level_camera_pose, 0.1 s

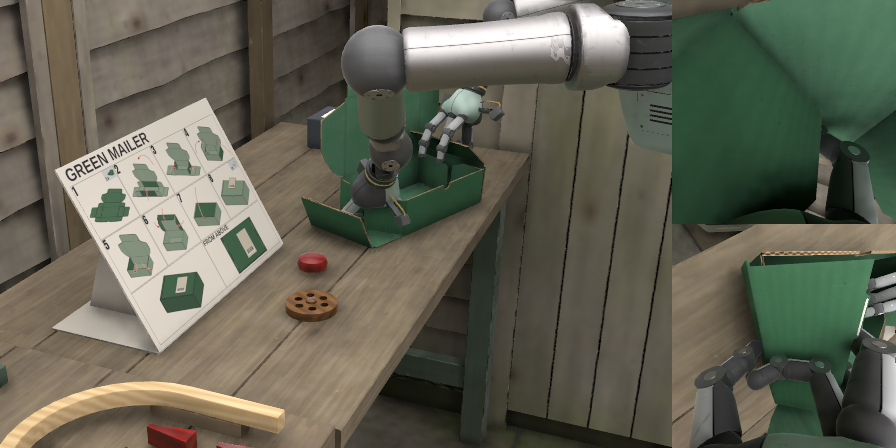R 236 623 1818, -33 89 -33, -61 -46 -64, 0, tips 0 -34 145, 23 54 146, 0 -22 98, -23 56 147. L 58 692 1657, -18 80 57, -85 17 -50, 0, tips 0 12 129, 23 -85 142, 0 -4 130, -23 -77 145. Base. Camera 702, 0 39 92, 100 -1 0
R559656704467589467439454436000t500500500i500500500m500500500r500500500 L515673664482580557415517450000t500500500i500500500m500500500r500500500 B500500500

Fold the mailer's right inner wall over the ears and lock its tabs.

R559657704467588466439453437000t500516497i500518496m500502506r500516496 L515677664481578560414516452000t500494497i500505503m500511494
